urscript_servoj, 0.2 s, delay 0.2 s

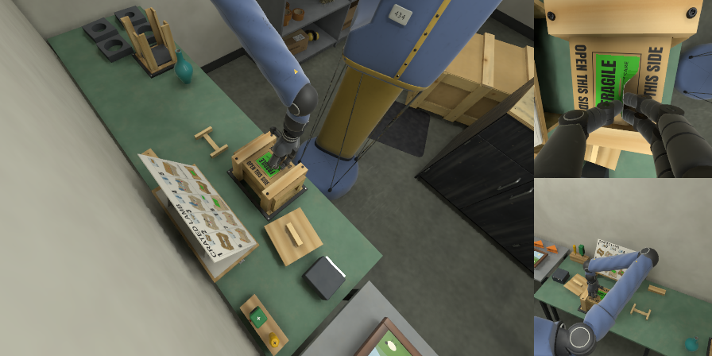R joints 104 37 -126 120 -63 -12 12, 656 -215 196, 12 -6 -99, -91 38 -14, 0, tips 0 -11 176, 15 8 176, -15 8 179. Torso joints 868. Base. Camera 1121 -85 1059, -40 -15 -90, -47 88 6
servoj([1.8074, 0.6538, -2.1915, 2.0971, -1.1059, -0.2043, 0.2009])
rq_move(255)
set_thumb([0.000, -0.011, 0.176])
set_index([0.015, 0.008, 0.176])
set_middle([-0.015, 0.008, 0.179])
set_torso([0.868])
set_base([0.000, 0.000, 0.0000])

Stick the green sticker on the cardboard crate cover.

servoj([1.8042, 0.6563, -2.1931, 2.0956, -1.1019, -0.2083, 0.1963])
rq_move(234)
set_thumb([0.000, -0.019, 0.176])
set_index([0.015, 0.018, 0.178])
set_middle([-0.015, 0.017, 0.177])
set_base([0.000, 0.000, -0.0003])
